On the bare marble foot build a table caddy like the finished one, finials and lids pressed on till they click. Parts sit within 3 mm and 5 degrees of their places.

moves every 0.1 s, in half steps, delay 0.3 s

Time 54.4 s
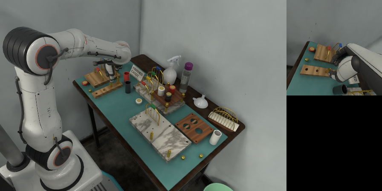C543 R465673471495600508469491595029t521541677i534592678m509592678r486557594l470556584e437566356

R501536498t500504499i500498499m500498499r500500499l500500499
R500536497t500497500i500500501m500500501r500500501l500500501
R500526497t500497501i500500501m500500501
R500512497
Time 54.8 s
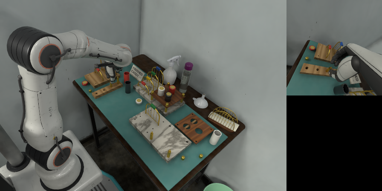C543 R466678471494599509468490594024t521545676i534590678m509591677r486557593l470556584e439567359

hold
R500498497
Rt500504500i500496500m500497500
Rt500506500i500493500m500494500
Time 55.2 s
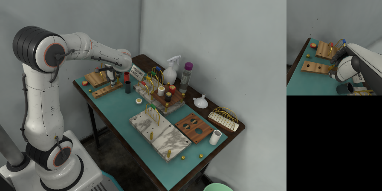C543 R466682471494599509468490594027t521542677i534590679m509591678r486557594l470555585e440567361

Rt500506500i500493500m500494500
Rt500506500i500493500m500494500
Rt500505500i500493500m500494500
Rt500505499i500493499m500494499
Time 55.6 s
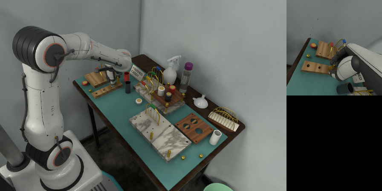C543 R465682471494599509468490594016t521548677i534584679m509586678r486557594l470555585e440567361

Rt500505499m500494499
Rt500500499i499498499m500495500
Rm500495500
Rt501505499i499496499m500500499
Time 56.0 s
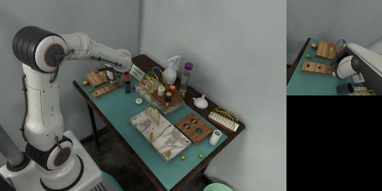C543 R465682471494599509468490594005t521552677i534578679m509578678r486557594l470555585e440567361

Rt501511498i499495499m500500499r500500497l500500497
Rt501512497i499494498m500500499r500500496l501500496
Rm499497498r500500496l501501496
Ri498492497m499496498r500500496l501501496
